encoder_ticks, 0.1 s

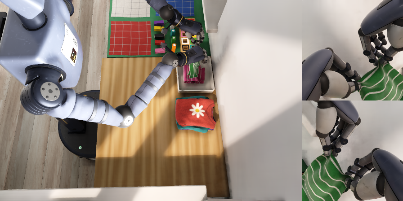R joints 43 3 -52 76 3 -44 30, 666 98 963, 44 15 -88, 76 47 46, 0, tips 19 46 121, 25 59 126, 4 56 125, -13 50 122, -27 52 109. L joints 70 50 -94 91 5 -17 81, 668 177 972, 42 -25 -87, -80 34 -49, 0, tips 15 -38 126, 22 -51 126, 3 -48 126, -13 -46 122, -28 -49 109. Torso joints 775. Base. Camera 403 -534 1985, 2 37 -93, 100 -3 1
2538,2077,1451,2914,2078,1545,2384,0,19,46,121,25,59,126,4,56,125,-13,50,122,-27,52,109,2844,2613,976,3082,2106,1854,2970,0,15,-38,126,22,-51,126,3,-48,126,-13,-46,122,-28,-49,109,775,0,0,2048

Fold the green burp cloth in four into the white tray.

2535,2075,1452,2899,2069,1564,2386,0,19,68,109,20,39,118,5,48,122,-13,50,122,-27,52,109,2827,2605,989,3067,2093,1859,2972,0,19,-74,107,19,-31,117,5,-38,120,-13,-47,122,-28,-49,109,775,0,0,2048
